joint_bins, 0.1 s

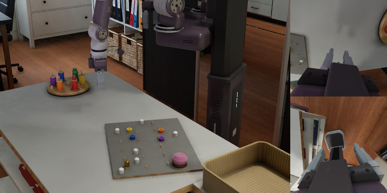R joints -14 5 30 121 0 24 14, 328 -123 217, 0 0 -100, 0 -100 0, 94. L joints 63 28 35 101 3 15 -25, 219 488 110, 1 0 -100, 64 -76 1, 34. Torso joints 803. Base. Camera -808 1870 789, 47 -79 -39, -86 -50 -1

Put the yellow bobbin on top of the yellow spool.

128 128 128 128 128 128 128 255 141 130 127 125 128 129 115 92 128 128 128 128
